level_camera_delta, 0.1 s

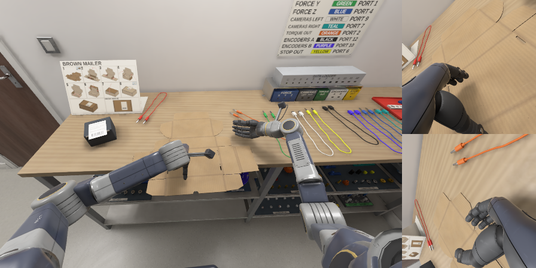R 164 487 572, -96 2 27, 19 78 60, 52, tips 15 14 124, 21 81 126, 4 81 126, -12 81 122, -28 83 109. L -66 545 383, 0 100 1, 7 1 -100, 96, tips 15 12 123, 21 -106 124, 4 -107 125, -13 -107 122, -28 -104 102. Base. Head -5 44. Camera 1470, 0 70 72, 100 0 0

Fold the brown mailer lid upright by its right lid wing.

R500503503500500500499t500501500i500500500m500500500r500501500l500500500 L500505500t500500500i500501500m500500500 B500500500
